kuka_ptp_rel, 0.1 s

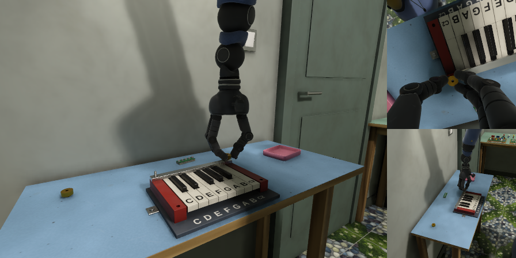R joints 141 31 123 125 17 9 136, 330 -728 867, -1 0 -100, 97 -23 -1, 12, tips 0 -18 176, 15 15 177, -15 17 178. Torso joints 665. Base. Camera 608 -241 1047, -33 -92 -20, -94 34 -1

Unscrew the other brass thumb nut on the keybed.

PTP_REL {A1 -1.03, A2 -0.64, A3 -0.51, A4 -0.12, A5 1.50, A6 0.24, A7 -10.43}
GRIP(0.0)
SET_torso({t1 -0.9})
